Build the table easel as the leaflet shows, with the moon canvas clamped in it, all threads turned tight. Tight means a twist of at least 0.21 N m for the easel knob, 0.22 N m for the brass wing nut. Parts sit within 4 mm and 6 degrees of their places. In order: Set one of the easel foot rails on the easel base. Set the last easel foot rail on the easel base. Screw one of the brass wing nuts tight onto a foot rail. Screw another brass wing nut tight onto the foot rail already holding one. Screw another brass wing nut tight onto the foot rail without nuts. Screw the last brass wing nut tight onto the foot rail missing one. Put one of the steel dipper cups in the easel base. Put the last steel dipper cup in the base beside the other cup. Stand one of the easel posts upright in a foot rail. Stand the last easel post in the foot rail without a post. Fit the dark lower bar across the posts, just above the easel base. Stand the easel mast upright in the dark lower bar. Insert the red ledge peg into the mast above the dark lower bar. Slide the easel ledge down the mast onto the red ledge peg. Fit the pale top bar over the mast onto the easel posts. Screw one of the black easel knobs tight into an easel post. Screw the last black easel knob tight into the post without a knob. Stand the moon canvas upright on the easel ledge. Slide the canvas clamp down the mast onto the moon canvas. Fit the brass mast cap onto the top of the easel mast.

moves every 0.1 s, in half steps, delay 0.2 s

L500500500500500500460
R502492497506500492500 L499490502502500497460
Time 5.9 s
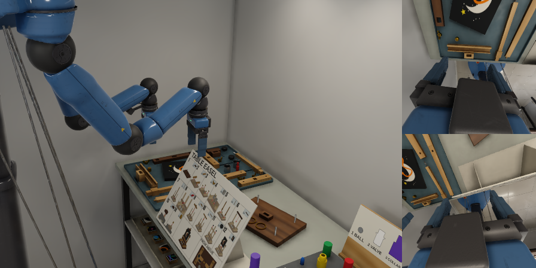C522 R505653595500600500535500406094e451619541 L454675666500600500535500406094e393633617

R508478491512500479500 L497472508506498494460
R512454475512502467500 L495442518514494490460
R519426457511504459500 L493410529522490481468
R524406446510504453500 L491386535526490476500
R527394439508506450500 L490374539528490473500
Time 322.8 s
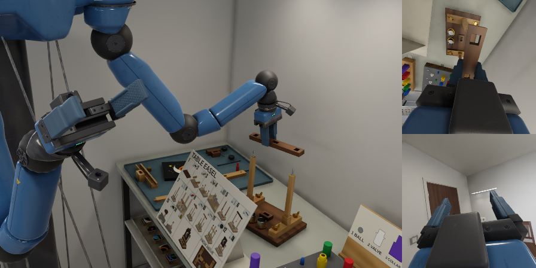C522 R477531377562441449436500423094e407633435 L570642592514599506573485567029e494618563

hold
L499498497
hold
hold
hold
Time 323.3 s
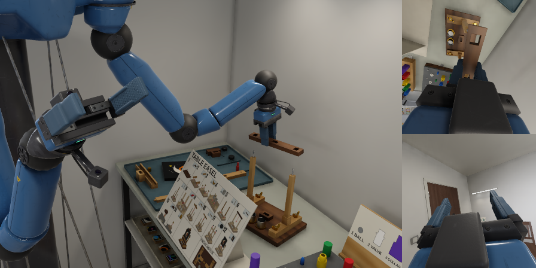C522 R477530378562441449436500423094e407633435 L569642593515599506573486567029e493618563

hold
hold
L499514502498500505500
L500528500495500511500
L500540500494500515500
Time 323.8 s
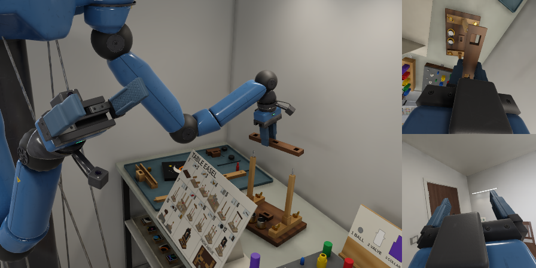C522 R477530378562441449436500423094e407633435 L569643593514599505573486567029e493619563

L498544499492500518500
L498534499494500513500
L497520501498500505500
L497508501499500502500
hold
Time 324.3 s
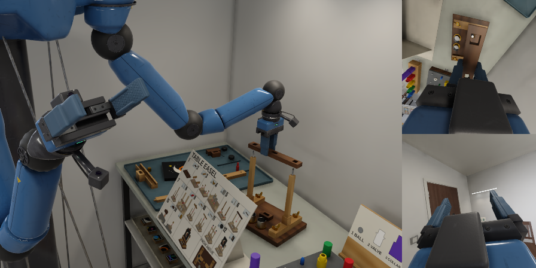C522 R477531378562441449436500423094e407633435 L569652592501600500574499568029e497616564

hold
hold
hold
hold
hold
hold
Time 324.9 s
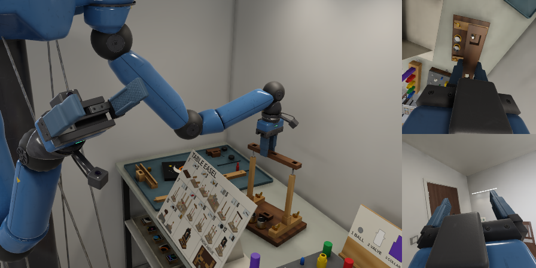C522 R477530378562441449436500423094e407633435 L569654593500600500574500568029e497616564

L497500497
L496504494
L498512495
L499522497
L498528499
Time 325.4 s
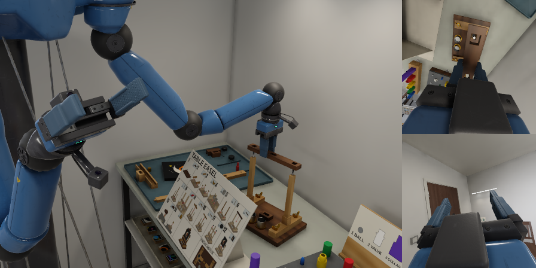C522 R477530378562441449436500423094e407633435 L569654592500600500574500568029e496616564

L500530500
L500526500
L500518500
L498512499
L497508501
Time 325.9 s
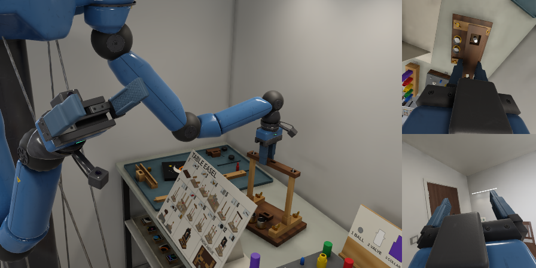C522 R477530378562441449436500423094e407633435 L569662592500600500574500568029e495617563

hold
L500500500
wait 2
L500508500
L500520500
L500536500
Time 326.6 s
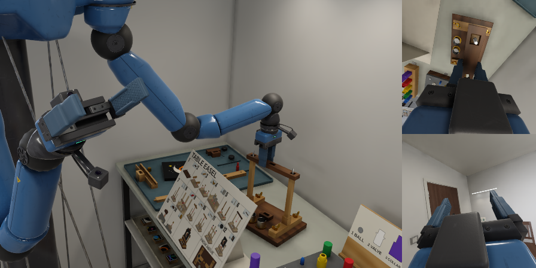C522 R477530378562441449436500423094e407633435 L568664592500600500574500568029e495618563

L500552500
L500562500
L500564500
L498564499
L498564499
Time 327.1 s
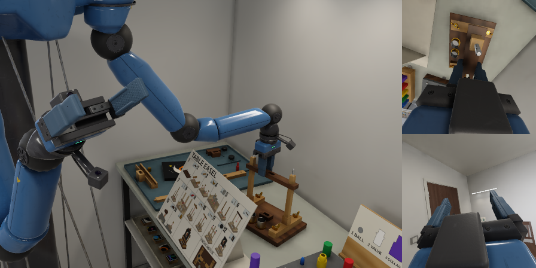C522 R477530378562441449436500423094e407633435 L569673592500600500574500568029e494618563

L500564500
L500562500
L500558500
L500554500
L500540500
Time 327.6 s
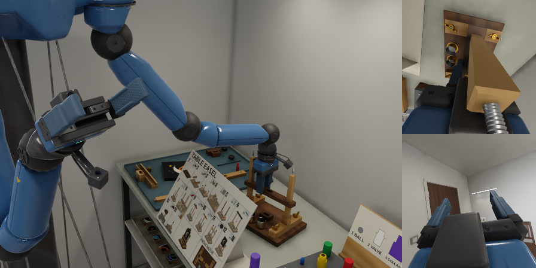C522 R477530378562441449436500423094e407633435 L568693592500600500573500568029e496617564

L500524500
L500516500
L500510500
L498504499
hold
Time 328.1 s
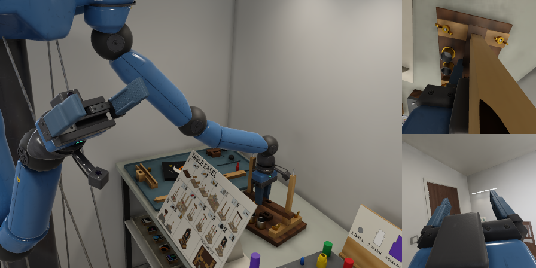C522 R477530378562441449436500423094e407633435 L569704592500600500574500568029e500613565

hold
L502500501500500500500
hold
hold
hold
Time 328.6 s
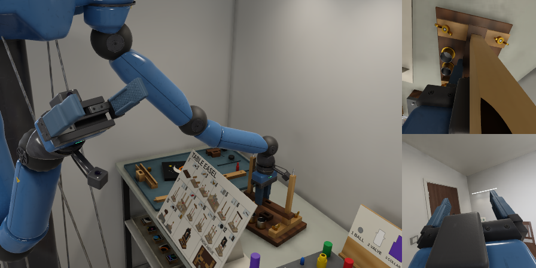C522 R477530378562441449436500423094e407633435 L569704592500600500574500568029e500612565

L500500500
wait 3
L500500500500500500510
L500500500500500500509
hold
hold
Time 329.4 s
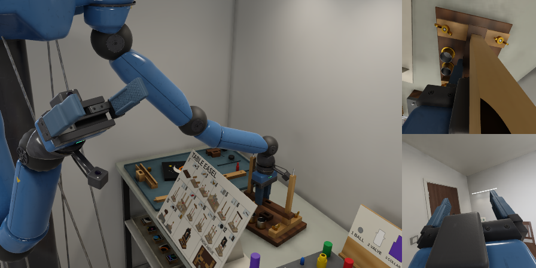C522 R477530378562441449436500423094e407633435 L569704592500600500574500568029e500613565

hold
L500494500
L498486499
L501474503
L508464508
L524462524500496496500
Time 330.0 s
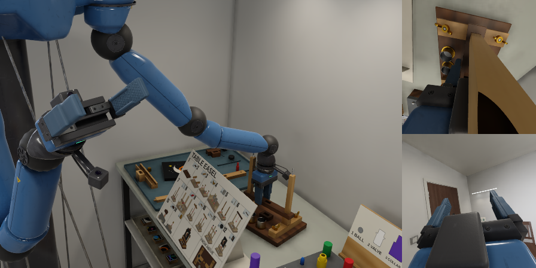C522 R477530378562441449436500423094e407633435 L569702592500600500574500568038e499614565

L546468544501490494500
L589438576508486482500
L635384610516482463500
L589412605512474464500
L471516570498464484500
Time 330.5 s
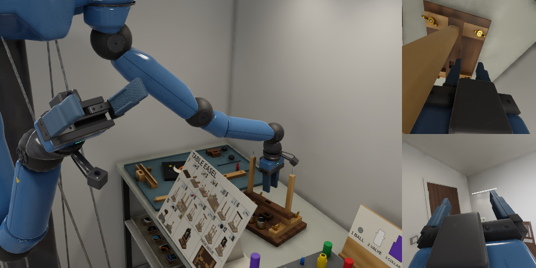C522 R477530378562441449436500423094e407633435 L580691602508600503569493572038e507604571

L402576544492458492500
L410548546495460482500
L432510551499464473500
L438498556498462469500
L428498569495454461500
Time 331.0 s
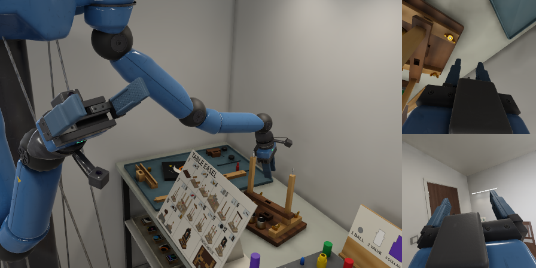C522 R477530378562441449436500423094e407633435 L579689621524597510542481589038e496612576

L416498581491448455500
L410498585489448449500
L409500578487454451500
L410510556486462457500
L411528529487472466500
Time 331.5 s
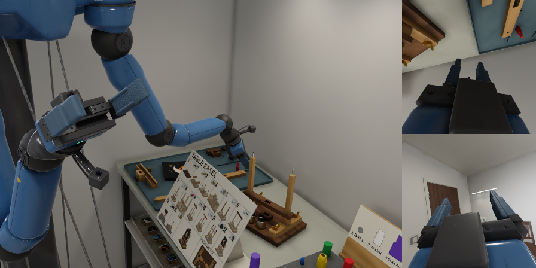C522 R477530378562441449436500423094e407633435 L557688642554581523488481597038e471627572

L411550494493482477500
L413562468495490487500
L420564458497494492500
L430560461498496495500
L449550471499498497500
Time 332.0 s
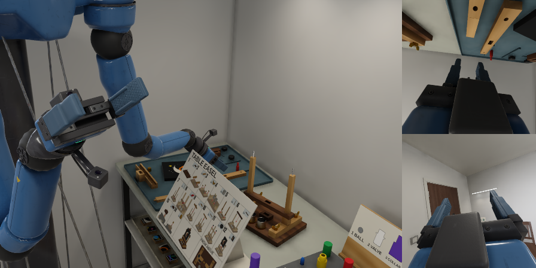C522 R477530378562441449436500423094e407633435 L532698647569566530462498592038e454633563

L470540483
L488530493500500500500
L496520498
hold
hold
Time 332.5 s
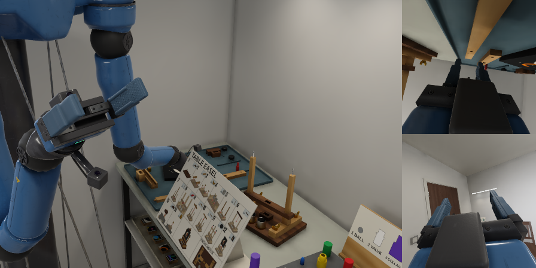C522 R477530378562441449436500423094e407633435 L520710640570564530460500592038e450635558

L500500500
L500500500
hold
hold
L500506500
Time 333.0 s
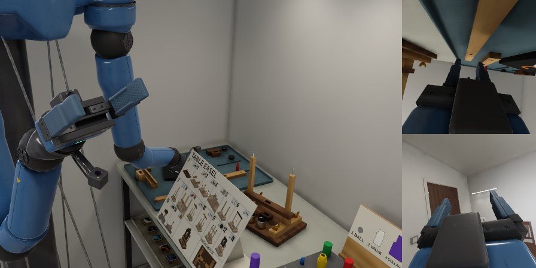C522 R477530378562441449436500423094e407633435 L520712640570564530460500592038e450635558

L500514500
L499524502
L499530502
L499528502
L499518502
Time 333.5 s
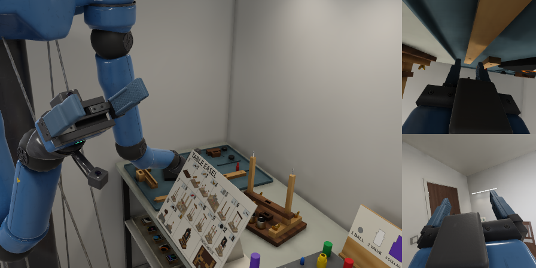C522 R477530378562441449436500423094e407633435 L520716640570564530460500592038e451634560

L498508499
hold
hold
L500500500500500500462
hold
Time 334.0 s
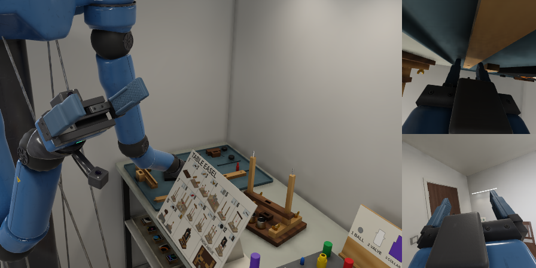C522 R477530378562441449436500423094e407633435 L520719640570565530460500592038e452633564

hold
hold
hold
hold
L500492500
L500482500
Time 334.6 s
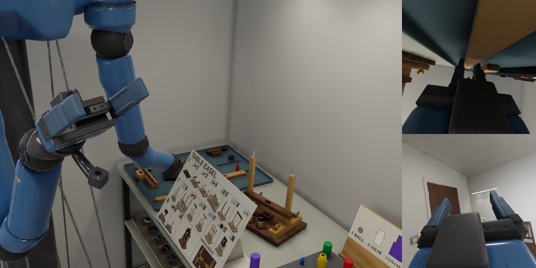C522 R477530378562441449436500423094e407633435 L520719640570565530460500592024e452633564

L500468500
L499454497
L499438497
L500426500
L500430500
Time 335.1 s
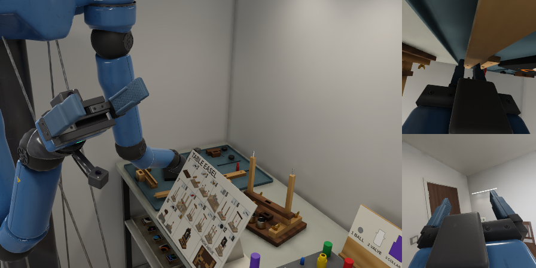C522 R477530378562441449436500423094e407633435 L520712640570565530460500592023e450634559

L500446500
L502468501
L501488503
L500498500
hold
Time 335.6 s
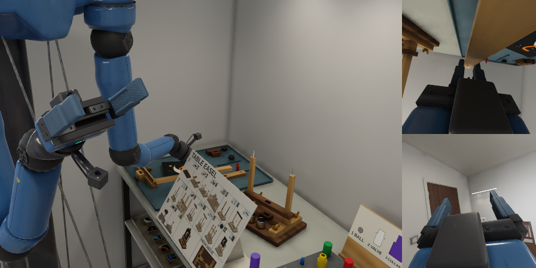C522 R477530378562441449436500423094e407633435 L520697640570564531460500592023e447636552

hold
B499501500
B496504500
B491509500
B486514500
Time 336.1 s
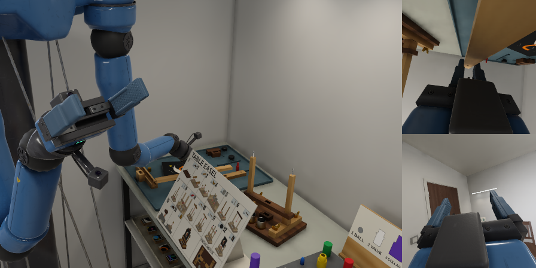C522 R477531378562441449436500423094e407633435 L520696640570564531460500592023e447636552

B481518500
B477521500
B474524500
B472527500
B470530500
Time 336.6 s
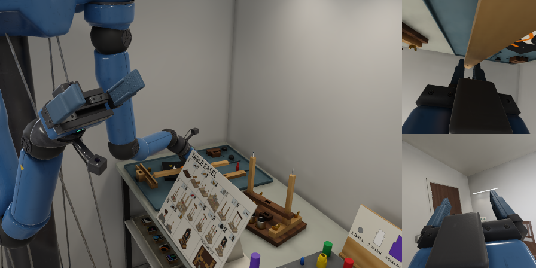C522 R473530391562441449436500423094e404633447 L516697653570564530460500592023e444636564

B468532500
B466533501
B465533501
B466533500
B467532500
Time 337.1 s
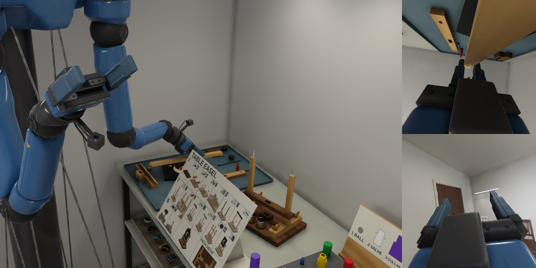C522 R468531415563441449437500423094e398633470 L510696677570564531460500592023e438636587

B468530500
B470528500
B473526500
B476524500
B480520500
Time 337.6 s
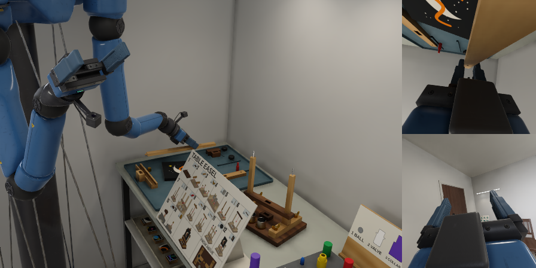C522 R461530438562441449436500423094e391633494 L504697699570564530460500592023e432636611

B484516500
B488511500
B492507500
hold
hold
